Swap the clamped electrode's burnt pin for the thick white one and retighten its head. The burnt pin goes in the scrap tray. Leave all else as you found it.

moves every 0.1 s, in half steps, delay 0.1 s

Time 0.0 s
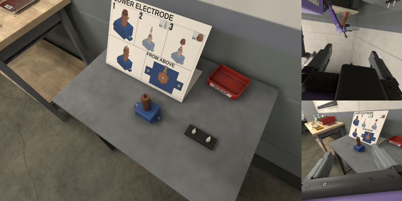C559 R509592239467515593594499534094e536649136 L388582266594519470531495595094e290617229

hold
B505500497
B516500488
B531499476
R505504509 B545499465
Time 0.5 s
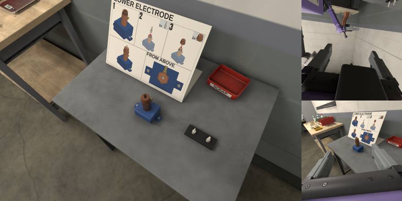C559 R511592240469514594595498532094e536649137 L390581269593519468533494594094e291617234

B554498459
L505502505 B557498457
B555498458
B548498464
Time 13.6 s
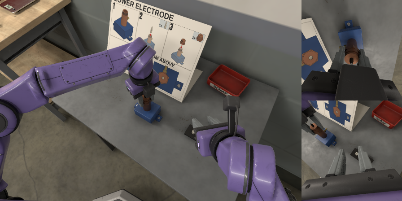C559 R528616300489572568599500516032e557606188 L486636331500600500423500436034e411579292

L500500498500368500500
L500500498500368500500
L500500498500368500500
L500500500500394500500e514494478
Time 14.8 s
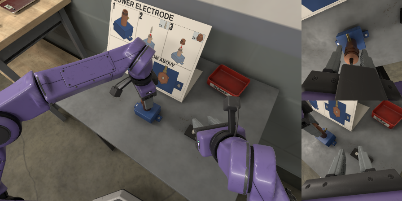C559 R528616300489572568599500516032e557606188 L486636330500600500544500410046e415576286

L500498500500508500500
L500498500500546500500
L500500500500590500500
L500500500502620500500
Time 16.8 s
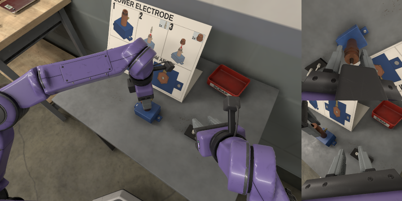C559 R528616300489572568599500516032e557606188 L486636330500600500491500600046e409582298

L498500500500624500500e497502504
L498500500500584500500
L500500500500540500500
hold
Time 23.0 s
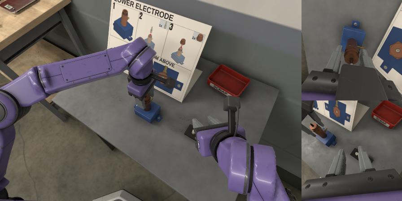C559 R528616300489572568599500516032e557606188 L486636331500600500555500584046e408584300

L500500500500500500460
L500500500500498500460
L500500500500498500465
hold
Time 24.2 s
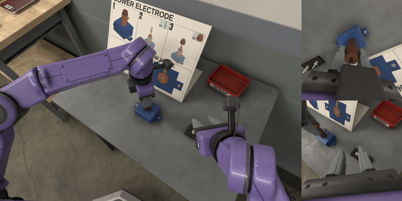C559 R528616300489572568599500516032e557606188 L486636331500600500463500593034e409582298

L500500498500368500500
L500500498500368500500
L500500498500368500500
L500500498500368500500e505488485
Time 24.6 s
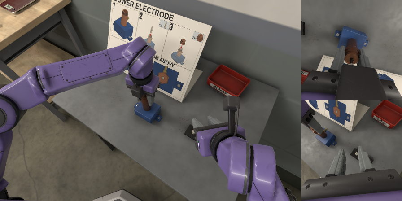C559 R528616300489572568599500516032e557606188 L486636331500600500406500534034e410581296

L500500498500368500500
L500500498500368500500
L500500498500368500500
L500500498500368500500
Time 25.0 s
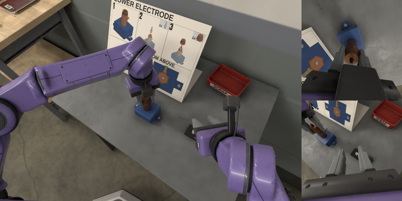C559 R528616300489572568599500516032e557606188 L486636331500600500412500453034e411579293

L500500498500368500500e509490479
L500500498500368500500
L500500498500368500500
L500500500500368500500
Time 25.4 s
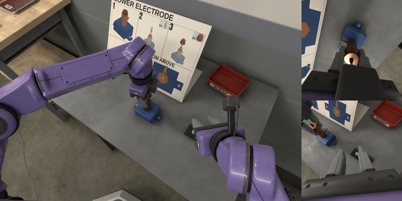C559 R528616300489572568599500516032e557606188 L486636331500600500476500403034e412577290

L500500500500394500500
L500500500500438500500
hold
hold
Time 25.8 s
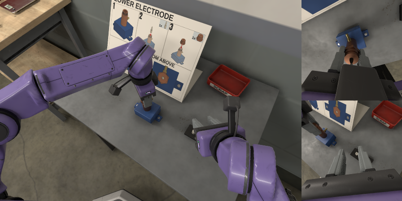C559 R528616300489572568599500516032e557606188 L486636331500600500542500409034e414576288

hold
L500500500500500500514
L500500500500500500512
hold
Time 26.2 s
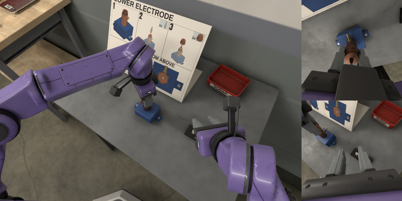C559 R528616300489572568599500516032e557606188 L486636331500600500543500410046e414576288

hold
L500500500500508500500
L500500500500546500500
L500500500500590500500e494504509
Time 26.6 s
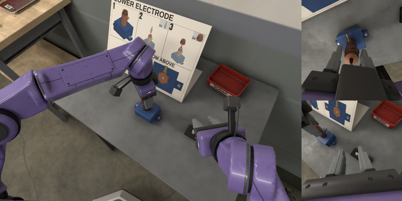C559 R528616300489572568599500516032e557606188 L486636331500600500540500408046e414576288

L500498500500620500500
L500500500500630500500
L500500500500632500500
L500500500500632500500
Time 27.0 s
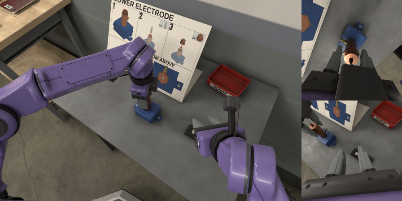C559 R528616300489572568599500516032e557606188 L486636331500600500468500405046e412577290

L500500500500632500500
L500500500500632500500
L500500500502632500500e494504509
L498500500500632500500
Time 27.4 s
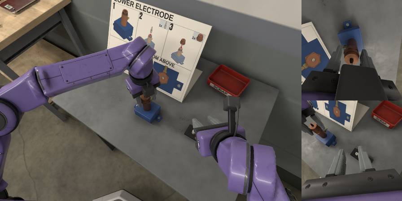C559 R528616300489572568599500516032e557606188 L486636331500600500408500460046e411579294

L498500500500632500500
L500500500500632500500
L500500500500632500500
L500500500500630500500
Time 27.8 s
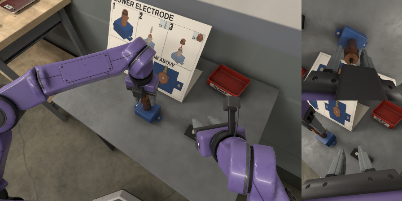C559 R528616300489572568599500516032e557606188 L486636331500600500409500542046e410581296

L500498500500630500500
L500500500500632500500e497504506
L500500500500632500500
L500500500500632500500
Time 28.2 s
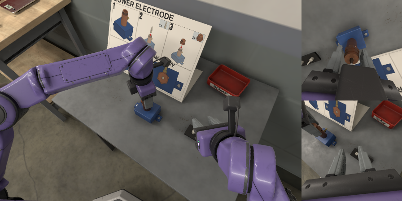C559 R528616300489572568599500516032e557606188 L486636331500600500470500595046e409582298

L500500500500632500500
L498500500500624500500
L500500500500586500500
L500500500
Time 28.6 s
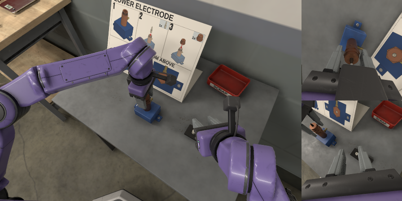C559 R528616300489572568599500516032e557606188 L486636331500600501548499588046e408583299

hold
L500500500500502500460
L500500500500500500460
L500500500500500500460
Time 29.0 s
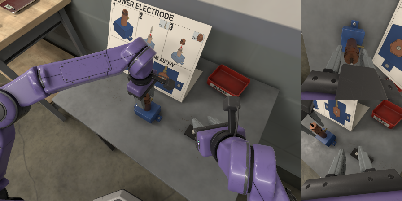C559 R528616300489572568599500516032e557606188 L486636331500600501557500582035e408584300

L500500500500498500490
L500500500500492500490
L500500500500454500490
L500500500500410500500e504494490
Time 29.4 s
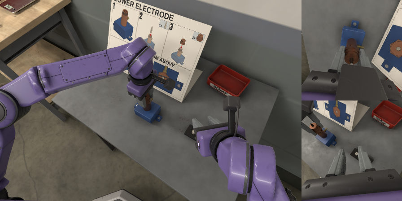C559 R528616300489572568599500516032e557606188 L486636331500600501554500584034e408584300

L500500500500378500500
L500500500500370500500
L500500500500368500500
L500500500500368498500
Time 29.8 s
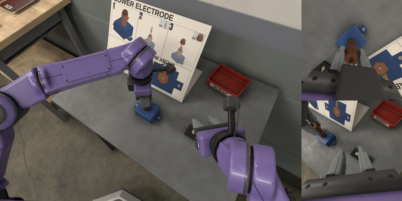C559 R528616300489572568599500516032e557606188 L486636331500600500483500598034e409583298

L500500500500368498500e502490488
L500500500500368498500
L500500500500368500500
L500500498498368500500
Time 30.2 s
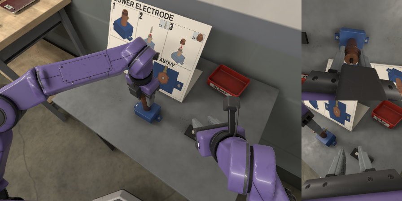C559 R528616300489572568599500516032e557606188 L486635331500600501415500553034e409581296

L500500498500368500500
L500500498500368500500e507488485
L500500498500368500500
L500500498500368498500
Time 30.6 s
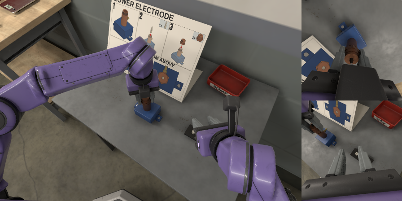C559 R528616300489572568599500516032e557606188 L486635331500600500404500472034e410580294

L500500498500368498500
L500500498500368498500
L500500500500368500500e509492479
L500500500500368500500
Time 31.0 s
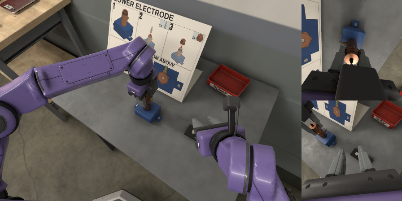C559 R528616300489572568599500516032e557606188 L486635331500600500456500410034e411578292

L500500500500368500500
L500500500500376500500
L500500500500416500500
L500500500500458500500
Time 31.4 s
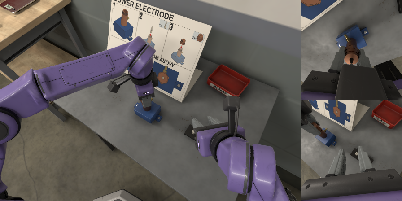C559 R528616300489572568599500516032e557606188 L486635331500600500534500406034e414577289

hold
hold
hold
L500500500500502500514
L500500500500502500512
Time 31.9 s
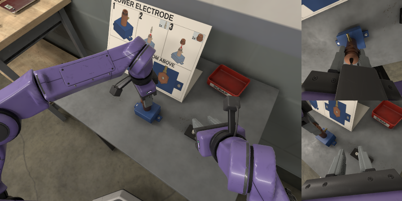C559 R528616300489572568599500516032e557606188 L486635331500600500544500410034e414577288

hold
hold
L500498500500506500500
L500500500500546500500
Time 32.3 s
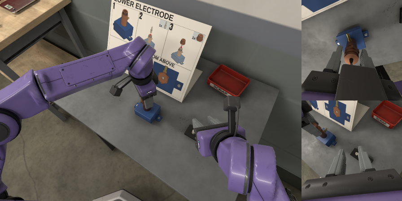C559 R528616300489572568599500516032e557606188 L486635331500600500543500410046e414577288

L500500500500590500500
L500500500500620500500e490504513
L500500500500630500500
L500500500500632500500
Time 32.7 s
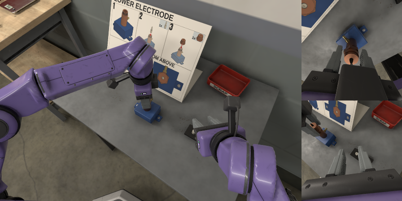C559 R528616300489572568599500516032e557606188 L486635331500600500499500400046e413577290

L500500500500632500500
L498500500500632500500
L498500500500632500500
L500500500500632500500
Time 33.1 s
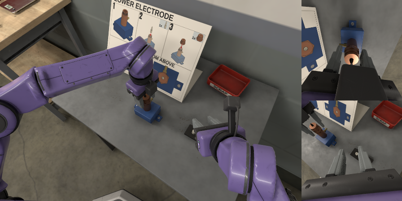C559 R528616300489572568599500516032e557606188 L486635331500600500425500434046e411579293

L500500500500632500500e494506509
L500500500500632500500
L500500500500632500500
L500500500500632500500
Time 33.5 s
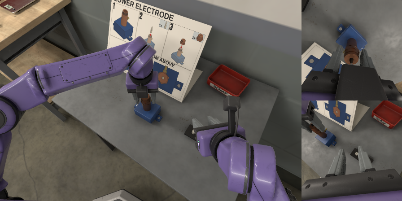C559 R528616300489572568599500516032e557606188 L486635331500600500401500512046e410580295

L500500500500630500500
L500500500500630500500
L500500500500632500500
L500500500500632500500e497504506
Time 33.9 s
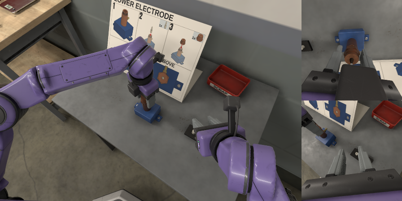C559 R528616300489572568599500516032e557606188 L486635331500600500442500581046e409582298

L500498500500632500500
L498498500500632500500
L498500500500624500500
L500500500498586500500
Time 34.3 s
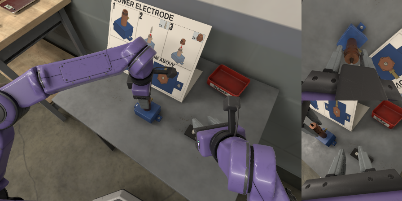C559 R528616300489572568599500516032e557606188 L486635331500600501522499598046e408583299

hold
hold
L500500498500500500460
L498500500500500500460
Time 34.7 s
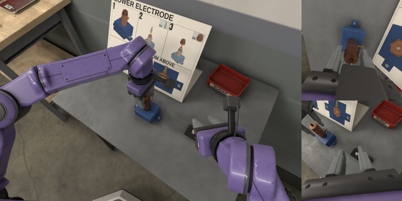C559 R528616300489572568599500516032e557606188 L486635331500600500556500583046e408584300

L500500500500500500466
hold
L500500500500492500500
L498500500500454500500
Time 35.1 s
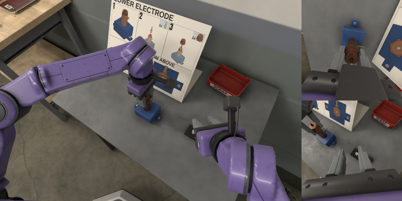C559 R528616300489572568599500516032e557606188 L486635331500600500556500583034e408584300

L498498500500410500500
L498498500500378500500e504490488
L498498500500370500500
L498498500500368500500
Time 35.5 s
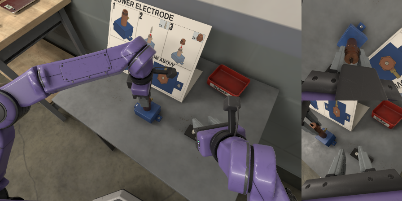C559 R528616300489572568599500516032e557606188 L486635331500600500503500600034e408583299

L498498500500368500500
L498496500500368500500
L498496498500368500500
L498496498500368500500e507490485
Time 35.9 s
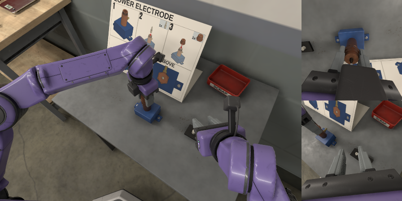C559 R528616300489572568599500516032e557606188 L486635331500600500428500570034e409582297

L498496498500368500500
L500496498500368500500
L500494498500368500500
L500494498500368500500
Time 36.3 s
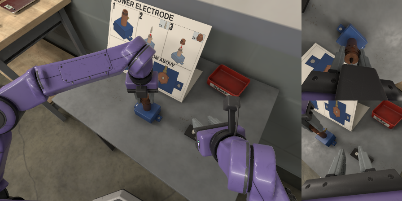C559 R528616300489572568599500516032e557606188 L486635331500600500400500493034e410580295

L500494498500368500500e509488483
L500494498500368500500
L500494498500368500500
L500494498500368500500
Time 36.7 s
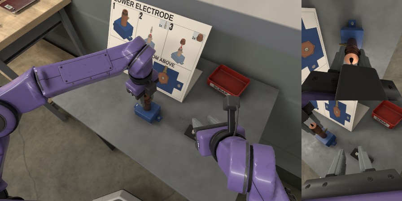C559 R528616300489572568599500516032e557606188 L486635331500600500438500421034e411579293

L500492498500368500500e512490478
L500492498500368500500e514490476
L500492498500376500500e512492478
L500496500500414500500e508496487
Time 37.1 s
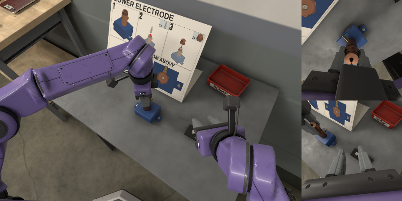C559 R528616300489572568599500516032e557606188 L486634330500600500517500401034e413577289

L500500500500458500500
hold
hold
hold
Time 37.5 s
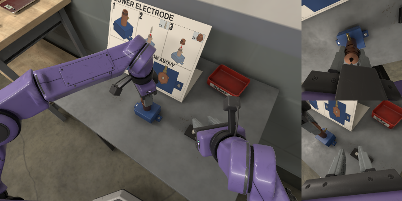C559 R528616300489572568599500516032e557606188 L486634330500600500544500410034e414576287

hold
hold
hold
L498498502
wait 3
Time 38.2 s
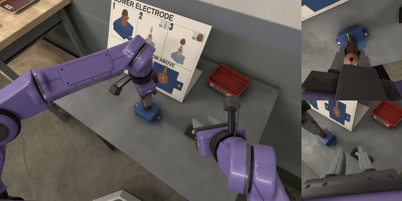C559 R528616300489572568599500516032e557606188 L486634331500600500543500410034e414576287

hold
L500478498
L500458498
L498440500
R498500500 L496434501
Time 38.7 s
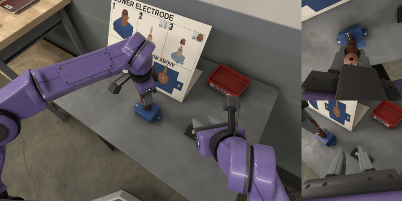C559 R528616300489572568599500516032e557606188 L486631331500600500543500410034e414576287

R486500510 L478434513
R468502521502498500500 L457440525
R443504537504496501500 L426460545
R423508550504494501500 L403482557
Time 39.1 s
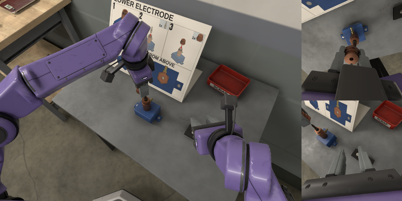C559 R526616302489572569599500516032e557605189 L483619333500600500543500410034e413575286

R409510558504492501500 L390496565
R404510563504492501500e485478577 L388500567
R402510563506492501500 L392500565
R402510563506492503500 L401500561500500500500e443490513
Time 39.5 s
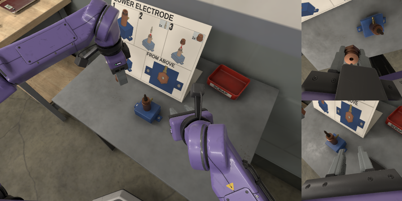C559 R510617312486570570598500520032e555600201 L464617344500600500543500410034e400570289

R407508560508492501500 L421498548e458492507
R416508555506492501500 L442498531
R434508542506494501500 L469498515
R455504529504496503500
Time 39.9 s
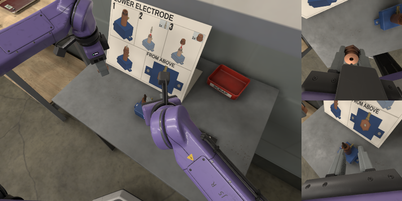C559 R493619323482568571597500525032e550596215 L449617353501600500543500410034e391569292

R475502516
hold
hold
L500500500
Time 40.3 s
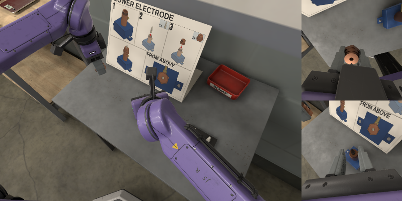C559 R487620327480567572596500527032e548595220 L447617354500600500543500410034e391569292

hold
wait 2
R499508506500498500497
R496520513500498500492
R495532519
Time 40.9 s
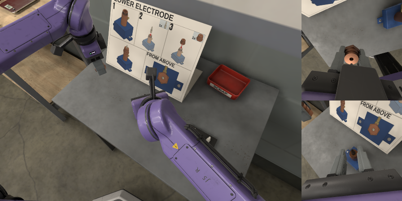C559 R487621327479567572596500527024e548595221 L447617354500600500543500410034e391569292

R494536523500500498500
R494532521
R495526517
hold
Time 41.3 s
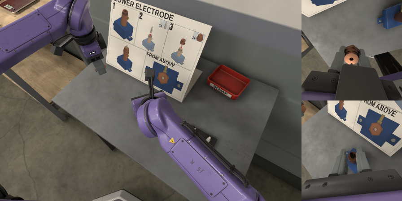C559 R486627331480567572596500528024e547597224 L447617354500600500543500410034e391569292

R497506504500500500497
hold
hold
R500500500500500500479
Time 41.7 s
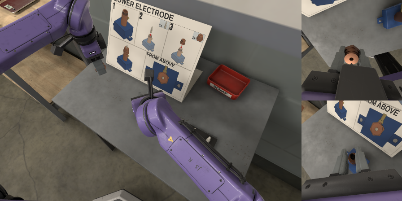C559 R486628332480567572596500528021e546598225 L447617354500600500543500410034e391569292

hold
hold
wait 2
R500484498
R504468499
